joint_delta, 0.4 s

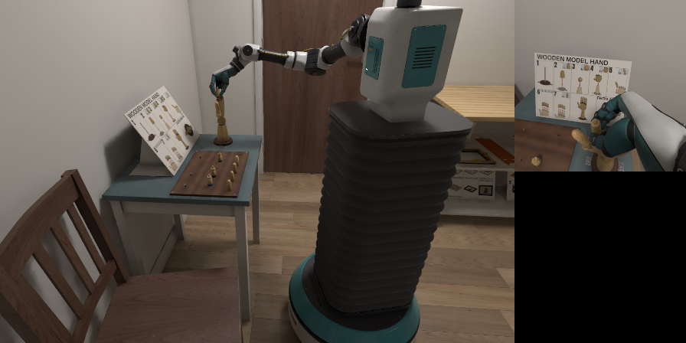R joints 17 62 82 78 -56 23, 524 -534 977, 23 50 -84, 92 -40 2, 10, tips 16 32 124, 26 57 126, 7 58 125, -10 43 56, -22 42 51. Torso joints 357. Base. Camera 537 874 1366, -11 -86 -50, -99 14 -2

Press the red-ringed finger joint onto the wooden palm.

R497485494491503494490t502530488i495484493m498487494r500500500l501499500 B500500500
